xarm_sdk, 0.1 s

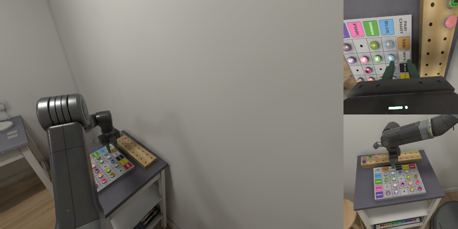R 600 -313 75, 1 1 -100, 1 -100 -1, 35. Camera -107 -69 685, 58 -65 -49, -75 -67 0
arm.set_servo_cartesian([599.5, -313.0, 74.9, -179.7, -0.4, 0.3])
arm.set_gripper_position(268)

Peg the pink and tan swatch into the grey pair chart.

arm.set_servo_cartesian([630.6, -358.2, 74.5, -179.7, -0.9, 0.4])
